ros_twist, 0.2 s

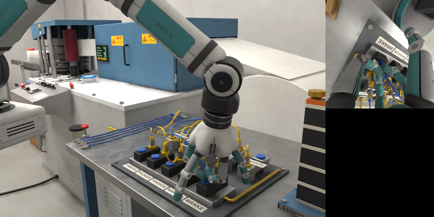R 258 -535 859, 9 18 -98, 58 79 19, 4, tips 0 -1 121, 89 -29 145, 10 2 129, -11 14 134, -89 -29 145. Base. Camera -289 -756 1189, 82 50 -26, 51 -86 -3

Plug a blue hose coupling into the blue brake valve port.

twist: {linear: {x: 0.000, y: 0.000, z: 0.000}, angular: {x: 0.00, y: 0.00, z: 0.00}}
gripper: {position: 0.000}
thumb: {thumb_x: 0.000, thumb_y: -0.009, thumb_z: 0.011}
index: {index_x: -0.006, index_y: 0.003, index_z: 0.004}
middle: {middle_x: 0.005, middle_y: 0.008, middle_z: 0.009}
ring: {ring_x: -0.006, ring_y: 0.008, ring_z: 0.011}
little: {little_x: 0.000, little_y: 0.000, little_z: 0.000}
cmd_vel: {linear: {x: 0.000, y: 0.000}, angular: {z: 0.00}}
